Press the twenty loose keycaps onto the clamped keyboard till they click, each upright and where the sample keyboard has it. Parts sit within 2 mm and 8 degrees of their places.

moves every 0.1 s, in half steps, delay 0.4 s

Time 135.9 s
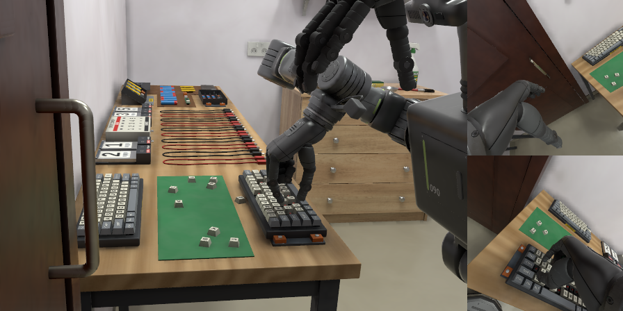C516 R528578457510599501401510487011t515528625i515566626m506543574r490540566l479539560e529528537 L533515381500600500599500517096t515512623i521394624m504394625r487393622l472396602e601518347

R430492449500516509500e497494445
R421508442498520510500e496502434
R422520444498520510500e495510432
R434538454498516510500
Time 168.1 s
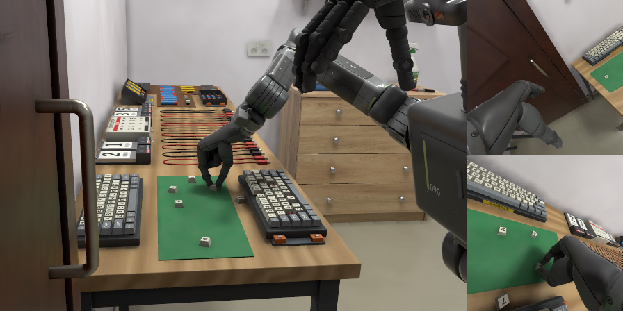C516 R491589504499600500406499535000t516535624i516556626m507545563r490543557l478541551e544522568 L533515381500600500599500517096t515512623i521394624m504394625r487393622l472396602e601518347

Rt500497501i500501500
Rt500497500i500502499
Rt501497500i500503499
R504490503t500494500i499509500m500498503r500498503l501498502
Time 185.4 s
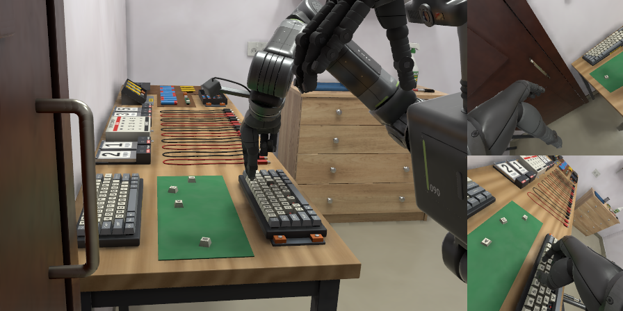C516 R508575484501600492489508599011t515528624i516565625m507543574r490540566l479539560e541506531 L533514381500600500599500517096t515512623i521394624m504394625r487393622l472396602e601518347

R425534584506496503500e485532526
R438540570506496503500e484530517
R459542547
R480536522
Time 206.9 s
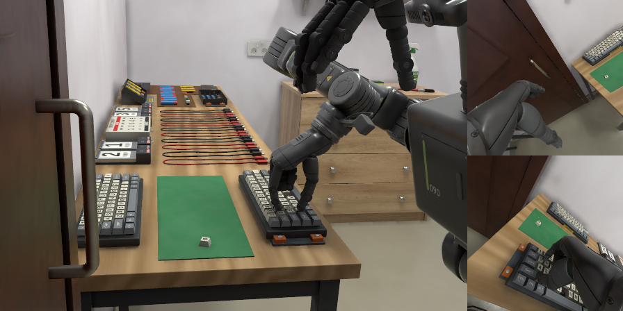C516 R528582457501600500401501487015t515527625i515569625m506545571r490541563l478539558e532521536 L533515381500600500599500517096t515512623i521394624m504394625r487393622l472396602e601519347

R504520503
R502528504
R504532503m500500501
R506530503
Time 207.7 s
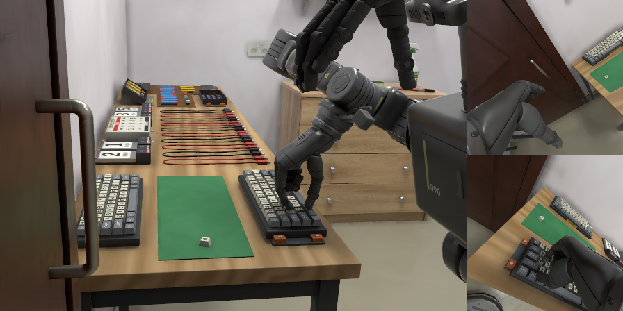C516 R532582458508600500401508487010t515528625i515563624m507543574r490541566l478539559e531522538 L533514381500600500599500517096t515512623i521394624m504394625r487393622l472396602e601518347

R504470503
R502478504i500499499
hold
hold
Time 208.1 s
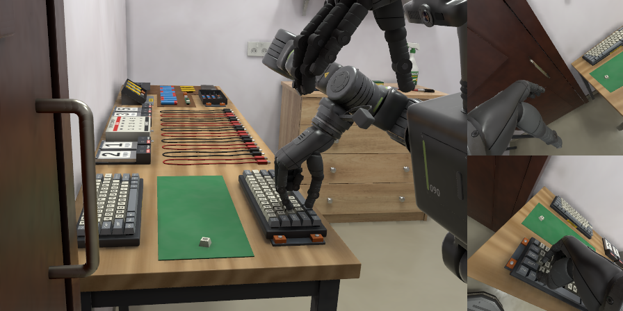C516 R532581458510600501401510487011t515528625i515564626m507543574r490541566l478539559e531522537 L533515380500600500599500517096t515512623i521394624m504394625r487393622l472396602e601519347

hold
R486490494499504503500e503490494
R466482484499508503500
R438480470500514504500
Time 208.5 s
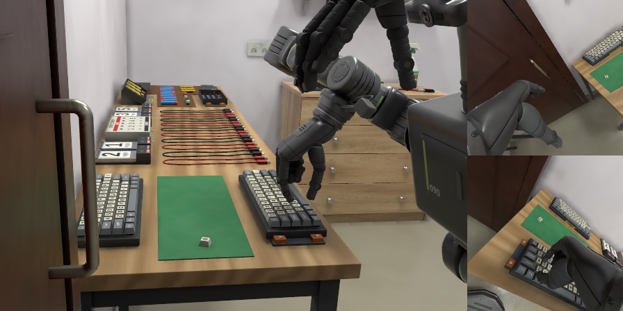C516 R532578459510599501401510487012t515528625i515565626m507544575r490541566l478539559e532520538 L533514381500600500599500517096t515512623i521394624m504394625r487393622l472396602e601518347

R415490460500520504500
R402498453499522507500
R399504452498524510500e492510438
R402514453498524510500e493514436
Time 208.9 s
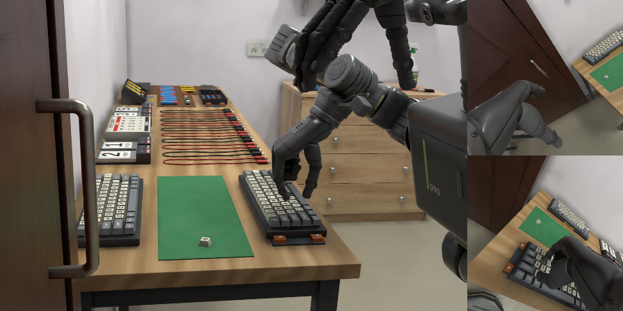C516 R529576457509600501401509490011t515528625i515565626m507544575r490541566l478539559e533519537 L533514381500600500599500517096t515512623i521394624m504394625r487393622l472396602e601518347

R406522455500522509500e493522431
R416534461499518507500e490530435
R430542467499516507500
R457538480
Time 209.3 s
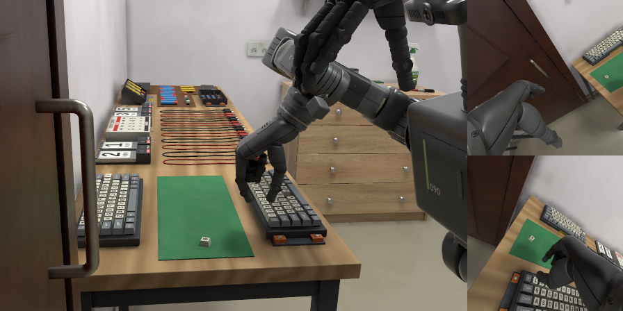C516 R508576446505600500400505506011t515528625i515565626m507544575r490541566l478539559e530521523 L533515381500600500599500517096t515512623i521394624m504394625r487393622l472396602e601518347

R481536490499506503500
R495520498
hold
R501498502
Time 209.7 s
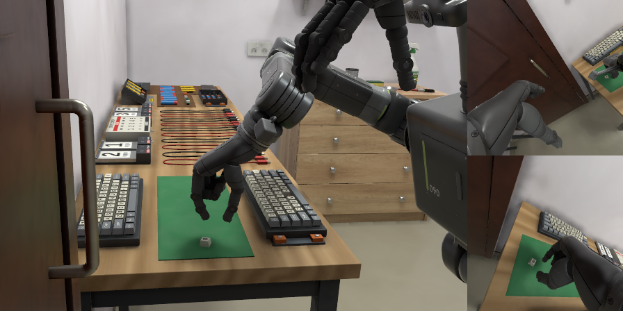C516 R493582439501600500402501517011t515528625i515565626m507544575r490541566l478539559e529526514 L533514381500600500599500517096t515512623i521394624m504394625r487393622l472396602e601518347

hold
hold
R501514502501502502500t500505500i501494500
R501528502501504502500
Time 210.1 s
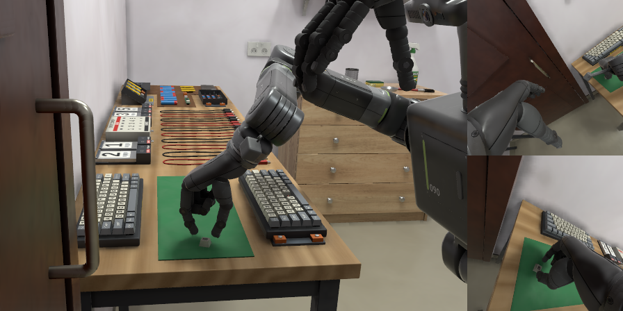C516 R490587438500600500402500520011t515528625i515565626m507544575r490541566l478539559e529529511 L533515381500600500599500517096t515512623i521394624m504394625r487393622l472396602e601518347

R502524504t500505500i501494500
R502508504t500505500i500494500
Rt500502499i500498499
Rt501505498i501494498m500500498r500500499l501500499
Rm500500497r500500497l501500497
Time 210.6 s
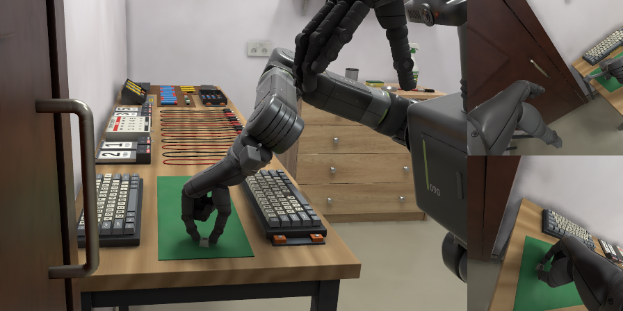C516 R490590438500600500402500521005t515532625i516560626m507544575r490541566l478539559e528531511 L533515381500600500599500517096t515512623i521394624m504394625r487393622l472396602e601518347

Rt500506498i501494498m500500497
Rt500505499m500500497r500500497l500500497
R503498501
R503488501m500500497r500501498l500501498
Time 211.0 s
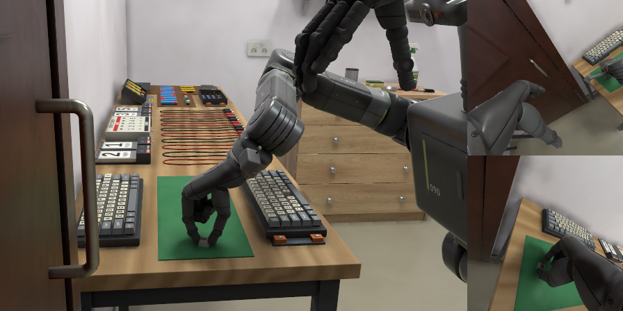C516 R490590438499600500402499522003t515533624i516559626m507544573r490541565l479539559e528531511 L533515381500600500599500517096t515512623i521394624m504394625r487393622l472396602e601518347

R506478503
R516476517
R529482532500498500500
R549482553500492500500e501478561
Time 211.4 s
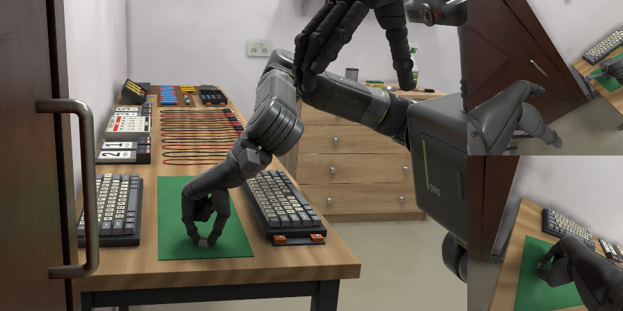C516 R490590438500600500402500522003t515533624i516558625m507544570r490541561l479539555e528531511 L533515381500600500599500517096t515512623i521394624m504394625r487393622l472396602e601518347

R567476571500486500500e505470581
R579468584499480498500e513466600
R586464592499474498500e518472610
R590476597502470499500e523482615
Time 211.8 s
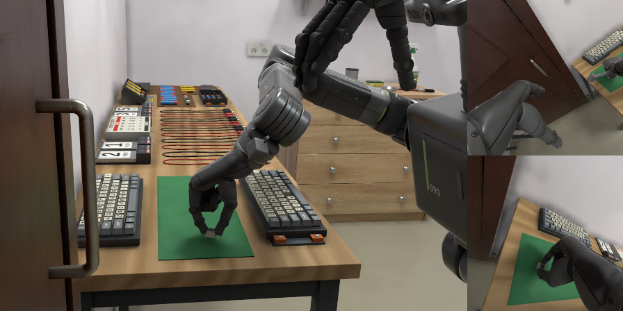C516 R495586443499600500402499519003t515533624i516558625m507544568r490541560l479540555e528528517 L533515381500600500599500517096t515512623i521394624m504394625r487393622l472396602e601518347

R592486596502468499500e527492615
R590496592502474499500e530498607
R582498585499480498500e534502593
R562502564501488497500
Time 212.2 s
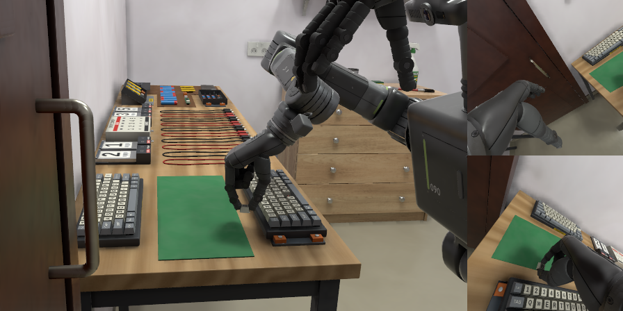C516 R509581458499600499400499506003t515533624i516558625m507544568r490541560l479540555e530523533 L533515381500600500599500517096t515512623i521394624m504394625r487393622l472396602e601518347

R542504544
R520504521502498499500
hold
hold
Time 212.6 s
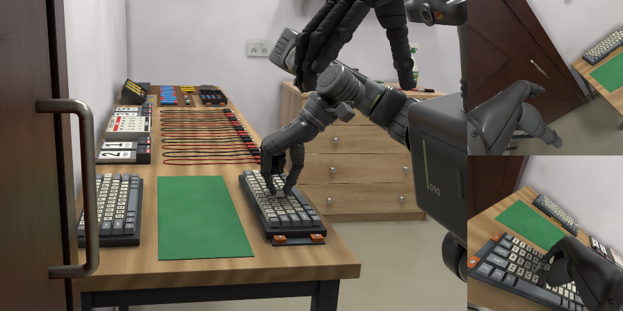C516 R526580475499600499401499490003t515533624i516558625m507544568r490541560l479540555e536522554 L533514381500600500599500517096t515512623i521394624m504394625r487393622l472396602e601518347

hold
R501500502500502500500t501504499i501496499m500500499r500500499
R501504502t500501500i500499500r500500499
Rt500499500i500501500m500500501r500500501
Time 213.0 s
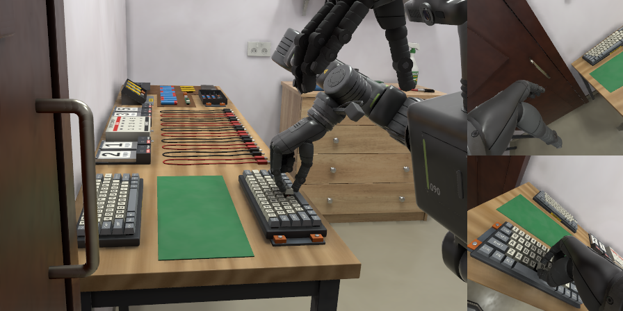C516 R529581479500600500401500488003t515533624i516558625m507544568r490541560l479540555e538522559 L533515381500600500599500517096t515512623i521394624m504394625r487393622l472396602e601518346

R503502501t500499500i500501500m500500501r500500501
Rt500498500i500502500
Rt500497500i499502500
Rt500495500i499504500
Rt500495500
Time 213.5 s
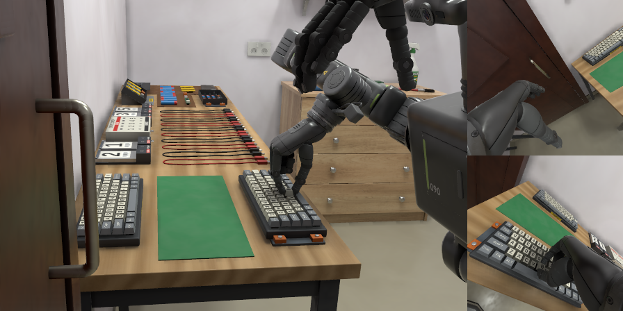C516 R529582479500600500401500489005t515532625i516560626m507544568r490541560l479540554e538522559 L533515381500600500599500517096t515512623i521394624m504394625r487393622l472396602e601518347

Rt500496500
R506494503501500497500
R512486505500500491500
R517484507500500487500t500501500m500500501r500500501l500500501
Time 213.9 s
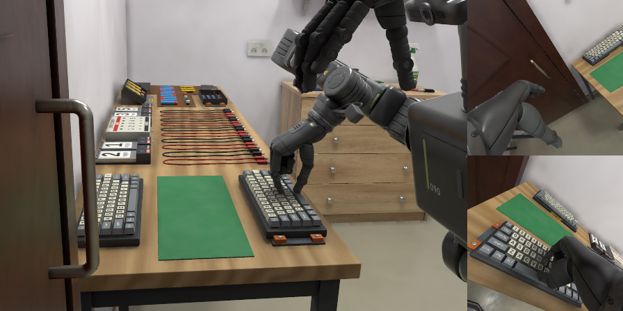C516 R529582479500600500401500489010t515529624i515563626m507544569r490541561l479540554e538522559 L533515381500600500599500517096t515512623i521394624m504394625r487393622l472396602e601518347

R522492507501500486500i500501500m500500502r500500502l500500502
R519502506501500488500r500499503l500500503
R512510505m499500502r500499503l500500502
R505520504m499500502l500500502
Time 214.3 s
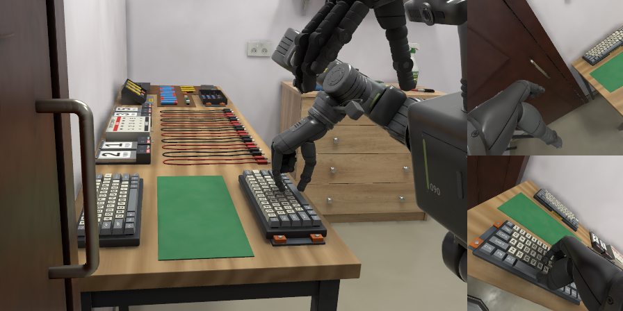C516 R531581479503600500401503489013t514526624i515564626m507544569r490541561l479540554e538522559 L533515381500600500599500517096t515512623i521394624m504394625r487393622l472396602e601518347

R501528502m500500502r500500502
R504532503t500501500m500500502
R506530503503500496500i499503501m500500502l501499501
R508518502i499505502
